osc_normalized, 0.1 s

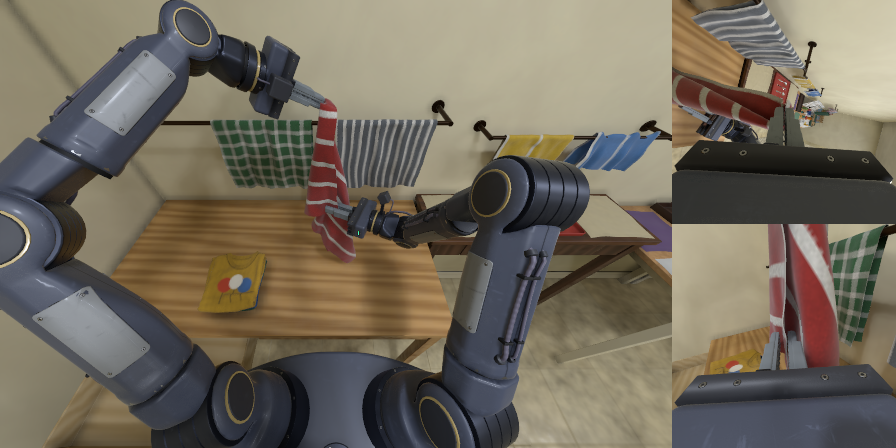R 513 16 1140, 41 91 0, 91 -41 0, 10. L 548 41 1416, 43 -75 -50, 17 -48 86, 2. Base. Head 0 49. Camera 51 1 1597, 66 0 -75, 0 -100 0

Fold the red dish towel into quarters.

[-0.004, 0.000, 0.001, 0.001, 0.001, 0.017, 0.82, 0.000, 0.000, 0.000, 0.000, 0.000, 0.000, 0.98, 0.000, 0.000, 0.000, 0.000, 0.000]
